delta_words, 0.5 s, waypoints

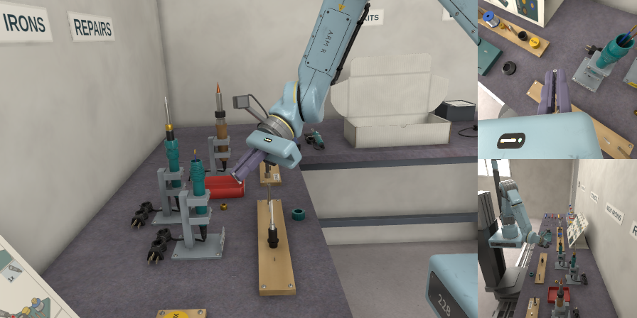R -15 224 605, -69 53 -49, -60 -5 79, 4. Base. Camera 404, -2 31 95, 100 7 0

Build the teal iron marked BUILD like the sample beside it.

R left 23 up 55 away 17 tipnear 9 cw 29 tipleft 22 close 4 B500500500
